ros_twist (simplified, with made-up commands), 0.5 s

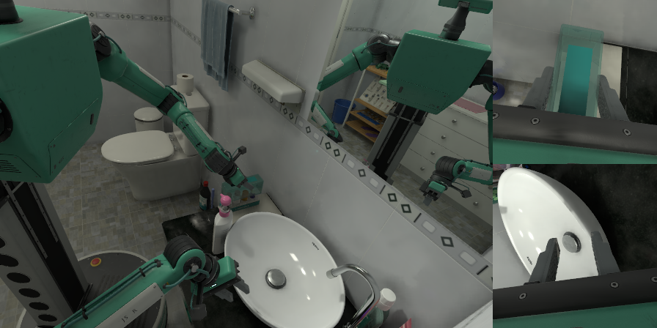R 557 -219 184, 62 5 -78, -77 -12 -62, 40. L 606 272 134, 63 30 -71, 43 -90 0, 52. Base. Camera 487 -559 852, 10 80 -60, 99 -3 13

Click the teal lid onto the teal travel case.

right_twist: {linear: {x: 0.000, y: 0.000, z: 0.000}, angular: {x: 0.00, y: 0.00, z: 0.00}}
right_gripper: {position: 0.040}
left_twist: {linear: {x: 0.000, y: 0.000, z: -0.047}, angular: {x: 0.00, y: 0.00, z: 0.00}}
left_gripper: {position: 0.044}
cmd_vel: {linear: {x: 0.000, y: 0.000}, angular: {z: 0.000}}
